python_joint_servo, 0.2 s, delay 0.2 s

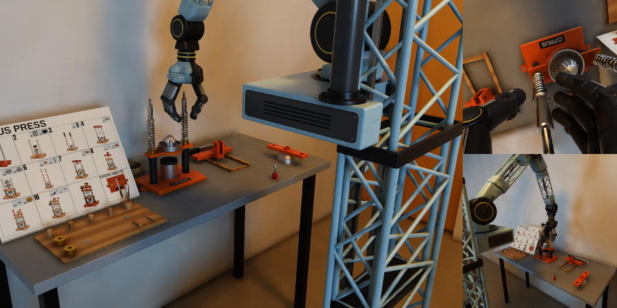R joints 8 40 8 114 -4 26 -69, 660 -1 227, 1 6 -100, 34 94 6, 40, tips 0 -33 176, 30 30 178, 0 31 179, -30 30 178. Torso joints 617. Base. Camera -520 963 629, 66 -67 -34, -71 -71 1
arm.servo_j([0.147, 0.693, 0.144, 1.985, -0.065, 0.461, -1.203])
arm.gripper.move(0.040)
arm.move_thumb(0.000, -0.033, 0.176)
arm.move_index(0.030, 0.030, 0.178)
arm.move_middle(0.000, 0.031, 0.179)
arm.move_ring(-0.030, 0.030, 0.178)
torso.move(0.617)
base.move(0.000, 0.000, 0.000)

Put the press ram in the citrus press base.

arm.servo_j([0.159, 0.624, 0.159, 1.987, -0.059, 0.529, -1.203])
arm.gripper.move(0.052)
arm.move_thumb(0.000, -0.039, 0.176)
arm.move_index(0.030, 0.036, 0.178)
arm.move_middle(0.000, 0.037, 0.178)
arm.move_ring(-0.030, 0.036, 0.178)
